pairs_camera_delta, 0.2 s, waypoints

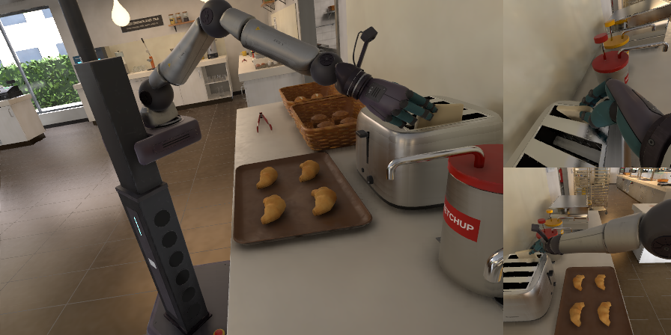R 376 -121 653, 90 37 23, 6 41 -91, 2, tips 15 36 125, 24 54 126, 6 53 126, -10 41 65, -21 39 59. Camera 446, -17 -90 -41

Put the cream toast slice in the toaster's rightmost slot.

position x=+3 y=+11 z=+6 rotation rx=+0.0 ry=+0.5 rz=+0.2 grip=-2 thumb thumb_x=+0 thumb_y=+2 thumb_z=-1 index index_x=-1 index_y=-1 index_z=-1 middle middle_x=+0 middle_y=-1 middle_z=-1 ring ring_x=+0 ring_y=+0 ring_z=-1 little little_x=+0 little_y=+0 little_z=-1
